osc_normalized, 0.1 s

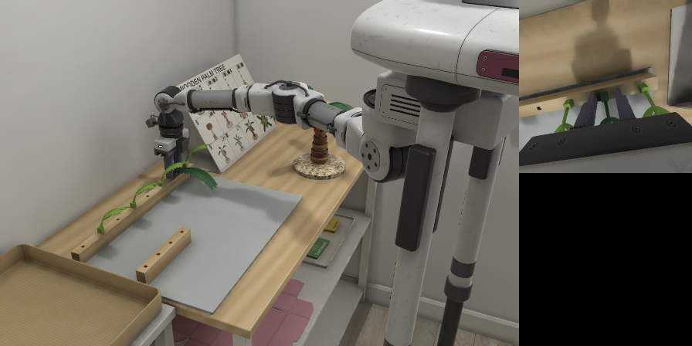R 934 -30 58, 4 1 -100, 26 -97 1, 32. Base. Camera -159 865 774, 57 -68 -46, -76 -64 -1

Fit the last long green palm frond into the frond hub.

[0.000, 0.000, 0.000, 0.000, 0.000, 0.000, 1.00, 0.000, 0.000, 0.000]
